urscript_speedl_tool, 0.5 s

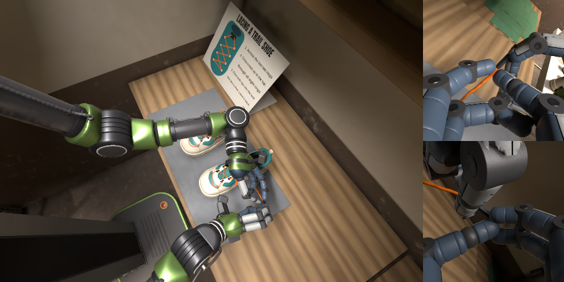R 161 577 51, 94 -3 33, 8 -94 -32, 0, tips 0 -3 128, 12 5 130, -12 4 130. L 141 590 84, 49 46 -74, -60 -44 -67, 0, tips 0 8 145, 12 -7 145, -12 22 98. Base. Camera 800, 0 91 41, 100 0 0

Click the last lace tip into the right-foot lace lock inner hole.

speedl(in_tool([0.000, 0.000, 0.000, 0.00, 0.00, 0.00]), a=5) # right
rq_move(225) # right
set_thumb([0.000, -0.026, 0.004]) # right
set_index([0.000, 0.023, 0.002]) # right
set_middle([0.000, 0.025, 0.000]) # right
speedl(in_tool([0.000, 0.000, 0.000, 0.00, 0.00, 0.00]), a=5) # left
rq_move(255) # left
set_thumb([0.000, 0.000, 0.000]) # left
set_index([0.000, 0.000, 0.000]) # left
set_middle([0.000, 0.000, 0.000]) # left
set_base([0.000, 0.000, 0.000])
